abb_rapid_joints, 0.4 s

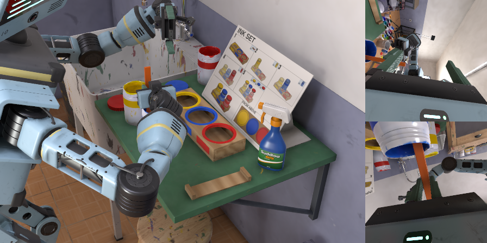R joints 90 60 -68 120 -52 31 130, 462 -89 1056, 17 95 -25, -99 17 0, 19. L joints 94 1 -20 57 113 -90 -148, 572 -33 1194, -34 -94 0, 1 -1 100, 110. Torso joints 420. Base. Camera -45 -1295 1854, 38 72 -58, 89 -46 0
T_ROB_R: MoveAbsJ [90.0,60.3,-68.0,120.1,-52.1,30.8,129.8], vmax, fine, tool0;
T_ROB_R: g_MoveTo 19.3;
T_ROB_L: MoveAbsJ [93.6,0.5,-20.5,56.9,112.7,-90.4,-147.5], vmax, fine, tool0;
T_ROB_L: g_MoveTo 109.9;
Set_torso [420.0];
Set_base [0.0,0.0,0.0];

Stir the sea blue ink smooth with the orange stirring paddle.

T_ROB_R: MoveAbsJ [86.6,62.3,-63.1,114.9,-44.7,37.9,121.7], vmax, fine, tool0;
T_ROB_R: g_MoveTo 0.0;
T_ROB_L: MoveAbsJ [93.6,0.5,-20.5,56.8,112.7,-90.4,-147.6], vmax, fine, tool0;
